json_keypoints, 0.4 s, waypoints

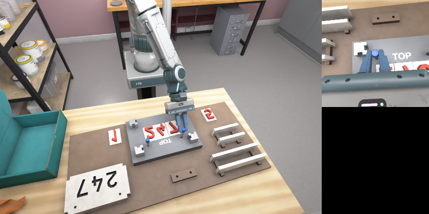R 580 76 106, 64 5 -77, 8 -100 0, 14. Base. Camera 953 -95 702, -64 13 -76, 20 98 0
{"arm": {"points": [504.2, 70.1, 198.6, 579.2, 92.9, 106.1, 581.8, 58.5, 106.1]}, "base": [0.0, 0.0, 0.000]}

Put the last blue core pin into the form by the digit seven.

{"arm": {"points": [503.0, 68.3, 188.7, 579.1, 85.1, 96.9, 580.8, 64.7, 96.8]}, "base": [0.0, 0.0, 0.001]}
